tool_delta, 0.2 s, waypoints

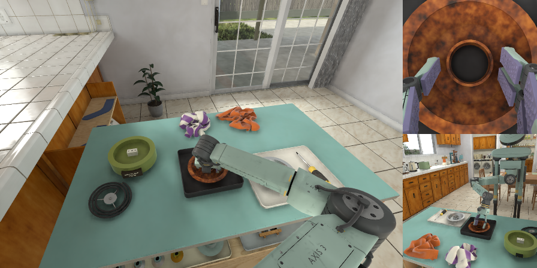R 28 608 509, 5 88 46, 99 0 -10, 72. Base. Head -22 40. Camera 642, 0 64 77, 100 0 0

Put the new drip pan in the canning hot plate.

R506500489 B500500500
